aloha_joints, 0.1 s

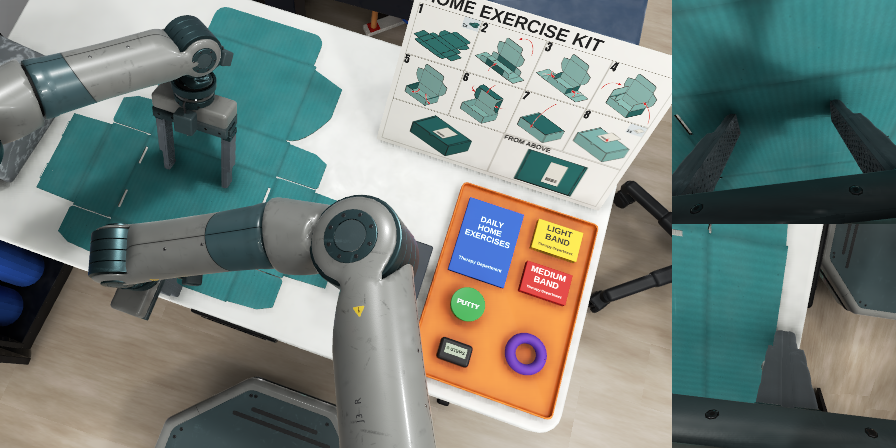R joints 84 -18 -113 91 -96 69 21, 381 227 752, 0 0 -100, -100 0 0, 0. L joints 78 33 -100 71 102 -91 37, 595 268 759, -43 0 -90, 0 -100 0, 100. Torso joints 671. Base. Camera 317 -93 1767, 25 9 -96, 33 -94 0
[1.368, 0.570, -1.753, 1.232, 1.779, -1.591, 0.647, 0.78, 1.471, -0.319, -1.968, 1.584, -1.674, 1.210, 0.371, 0.00, 0.671, 0.000, 0.000, 0.000]

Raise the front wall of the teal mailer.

[1.357, 0.570, -1.757, 1.230, 1.769, -1.573, 0.645, 0.78, 1.485, -0.312, -1.954, 1.579, -1.662, 1.219, 0.355, 0.00, 0.670, 0.000, 0.000, 0.000]
